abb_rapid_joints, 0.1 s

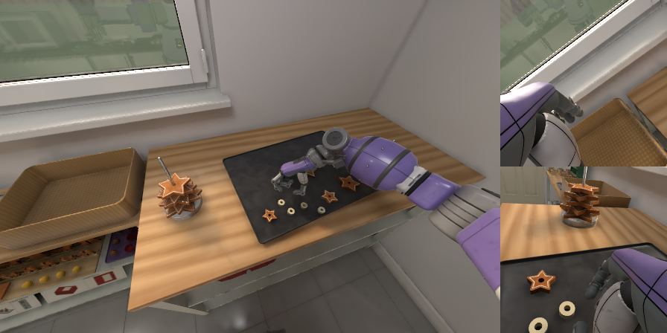R joints 65 49 -54 83 105 -73 -41, 441 -174 36, -38 16 -91, 38 92 0, 18, tips 17 24 106, 17 70 107, 6 43 75, -10 40 66. L joints 91 87 -41 105 80 -86 26, 441 448 345, 0 -1 -100, -99 -17 0, 96, tips 15 12 123, 21 -106 124, 4 -106 125, -13 -107 122. Torso joints 478. Base. Camera 142 -10 508, 68 -9 -73, -13 -99 0
T_ROB_R: MoveAbsJ [65.2,48.6,-54.3,83.2,104.7,-73.0,-41.2], vmax, fine, tool0;
T_ROB_R: g_MoveTo 18.2;
T_ROB_R: Set_thumb [16.7,23.6,106.3];
T_ROB_R: Set_index [17.0,70.3,107.4];
T_ROB_R: Set_middle [6.0,43.3,74.5];
T_ROB_R: Set_ring [-9.9,40.0,66.4];
T_ROB_L: MoveAbsJ [90.8,86.6,-40.7,105.0,80.1,-86.2,25.9], vmax, fine, tool0;
T_ROB_L: g_MoveTo 96.0;
T_ROB_L: Set_thumb [15.1,12.0,123.1];
T_ROB_L: Set_index [21.1,-105.7,124.2];
T_ROB_L: Set_middle [4.0,-106.2,125.3];
T_ROB_L: Set_ring [-12.5,-106.9,121.5];
Set_torso [478.0];
Set_base [0.0,0.0,0.0];

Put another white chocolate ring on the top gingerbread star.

T_ROB_R: MoveAbsJ [64.1,48.7,-54.7,85.1,103.8,-71.6,-40.0], vmax, fine, tool0;
T_ROB_R: g_MoveTo 18.6;
T_ROB_R: Set_thumb [17.3,23.3,106.1];
T_ROB_R: Set_index [17.0,70.9,107.2];
T_ROB_R: Set_middle [6.0,43.3,74.6];
T_ROB_R: Set_ring [-9.9,40.0,66.5];
Set_base [0.0,-0.2,0.0];
